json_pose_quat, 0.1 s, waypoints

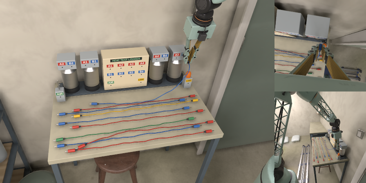R 242 -677 207, -1 -22 -97, -100 1 0, 12. Base. Camera 772 299 847, -20 -75 -63, -97 22 4
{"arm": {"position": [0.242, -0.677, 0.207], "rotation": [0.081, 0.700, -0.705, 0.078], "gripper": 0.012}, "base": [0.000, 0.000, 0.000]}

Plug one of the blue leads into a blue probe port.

{"arm": {"position": [0.243, -0.684, 0.207], "rotation": [0.079, 0.697, -0.708, 0.078], "gripper": 0.000}, "base": [0.001, 0.000, 0.000]}
